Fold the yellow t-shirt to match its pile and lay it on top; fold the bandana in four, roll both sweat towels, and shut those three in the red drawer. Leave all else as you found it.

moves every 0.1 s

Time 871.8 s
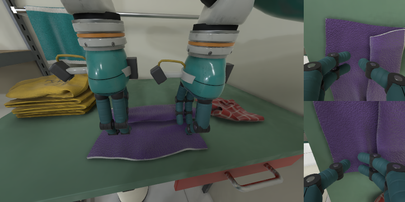C531 R523543296500600507493493600012t500485645i512514647m488514647e596493279 L485540294499600507493493600012t500515645i512486646m488486647e413465282 E500530

R500510500 L500510500
R500510501 L500510501
R500509500 L500509500
R500508500 L500508500
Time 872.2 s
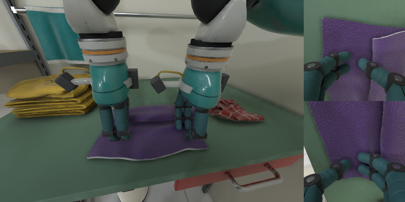C531 R523547296500600507493493600012t500485645i512514647m488514647e596495279 L485544294499600507493493600012t500515645i512486646m488486647e414468282 E500530

R500505500
hold
hold
R500501502501500500500t500490501i500509500m500510500 L500500502t500508500i500492500m500492500
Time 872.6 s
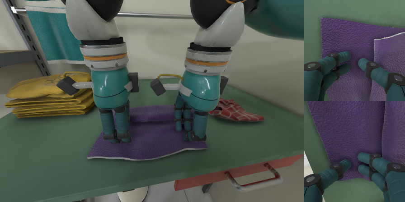C531 R523548296500600507493493600012t500485645i512514647m488514647e596495278 L485546294499600507493493600013t500516645i512486646m488486647e414468282 E500530

R500499504502500500500t500479500i500520499m500521499 L500499504501500500500t500517500i500483500m500483500
R500499506t500468499i500529498m500532498 L500498506t500523500i500478500m500479500
R500499507t500460497i500531499m500536497 L499497508501500500500t500526500i500474500m500475500
R499499508t500457494i500526500m500527499 L499498508t500527500i500473500m500472500
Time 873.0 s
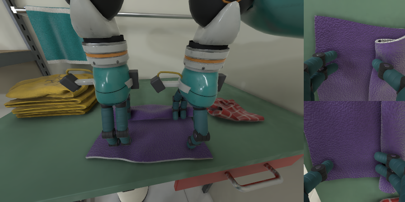C531 R523547299500600508494492599081t500449644i512545646m488548645e596495279 L485545296499600508493491599066t500543646i512459647m488460647e414468282 E500530

R499499508t500458491i500520500m500522500 L500499508t500527500i500474500m500471500
R499499508t500463489i500516500m500518501 L500499508t500523499i500479500m500479499
R500499509t500488499i500514500m500510501 L500499508t500515499i500485499m500485499
R500499509t500508507i500510500m500504501 L500499508t500506499i500491499m500492499
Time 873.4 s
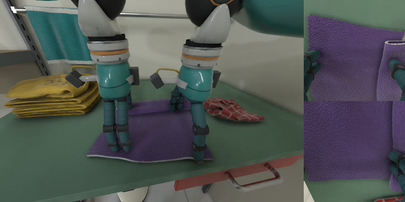C531 R523547303500600508493491599126t500413637i512566646m488569646e595494279 L485544300499600509493491599119t500569646i512434647m488433647e414468282 E500530

R499500508t500517509i500505500 L500500509t500502500
R499500508t500513506 L499500508
R500500508t500508503 L499500508
R500501508t500506502 L499500508
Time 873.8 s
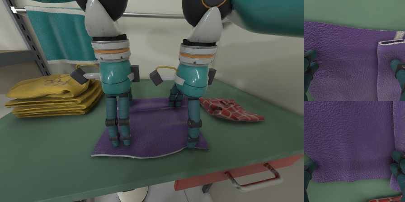C531 R522547306500600508493492599124t500428645i512569646m488569647e594494280 L484544304499600508493492599122t500570646i512431647m488431647e414468283 E500530

R500501508 L500501508
R500501509t500504501 L500501508
R499501508 L500500508
R500501505
